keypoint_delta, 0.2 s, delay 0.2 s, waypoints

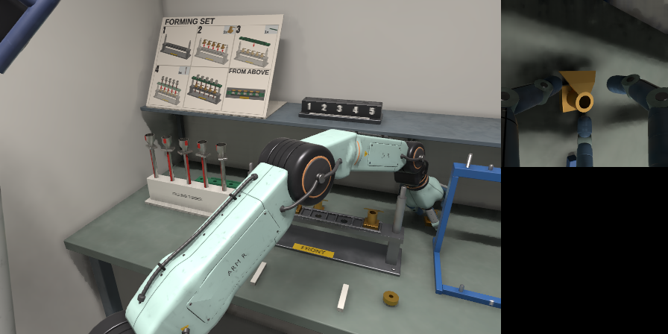R 480 523 789, 55 79 25, 67 -25 -69, 56, tips 0 -36 146, 31 18 147, -31 18 147. Base. Camera 558, -1 42 91, 100 3 0

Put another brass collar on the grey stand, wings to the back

R500500500509497490490504510t500508500i493496500m508495500 B500500500
